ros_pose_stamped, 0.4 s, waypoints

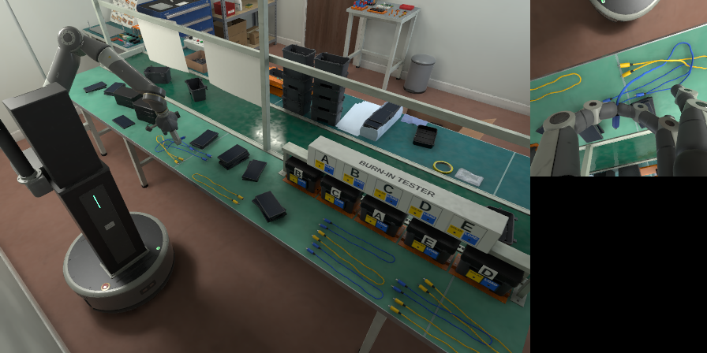R -214 -443 912, 4 -20 -98, 95 -29 9, 0, tips 0 -14 158, 30 95 176, 0 6 161, -30 95 176. Base. Camera -1457 210 1868, 51 -53 -68, -73 -68 -3
pose: {position: {x: -0.2142, y: -0.4433, z: 0.9116}, orientation: {x: 0.802, y: 0.588, z: -0.045, w: 0.091}}
gripper: {position: 0.0000}
thumb: {thumb_x: 0.0000, thumb_y: -0.0139, thumb_z: 0.1582}
index: {index_x: 0.0303, index_y: 0.0950, index_z: 0.1759}
middle: {middle_x: 0.0000, middle_y: 0.0065, middle_z: 0.1607}
ring: {ring_x: -0.0303, ring_y: 0.0950, ring_z: 0.1759}
base: {forward: 0.0000, left: 0.0000, turn_left: 0.000}

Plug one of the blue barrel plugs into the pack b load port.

pose: {position: {x: -0.2303, y: -0.4104, z: 0.9261}, orientation: {x: 0.765, y: 0.637, z: -0.027, w: 0.094}}
thumb: {thumb_x: 0.0000, thumb_y: -0.0060, thumb_z: 0.1532}
index: {index_x: 0.0303, index_y: 0.0951, index_z: 0.1758}
middle: {middle_x: 0.0000, middle_y: -0.0055, middle_z: 0.1527}
ring: {ring_x: -0.0303, ring_y: 0.0951, ring_z: 0.1758}
base: {forward: 0.0002, left: 0.0000, turn_left: 0.000}
